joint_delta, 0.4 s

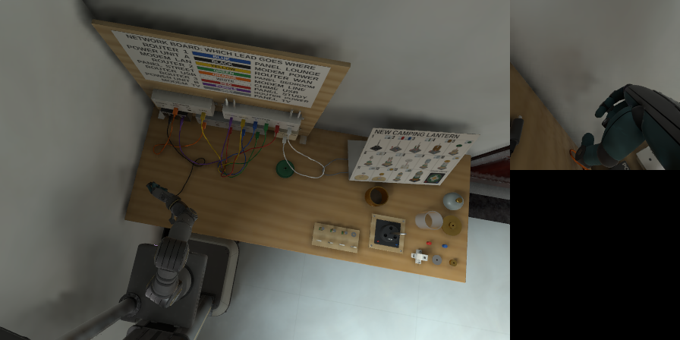R joints 23 29 21 139 -66 -65 -11, 427 166 80, 54 46 -70, 17 76 63, 17, tips 14 19 90, 14 60 91, 5 37 62. Torso joints 504. Base. Camera 323 -265 1356, 19 2 -98, 18 -98 1

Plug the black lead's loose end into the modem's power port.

R475519492422325472495501t500500500i500500500m500500500
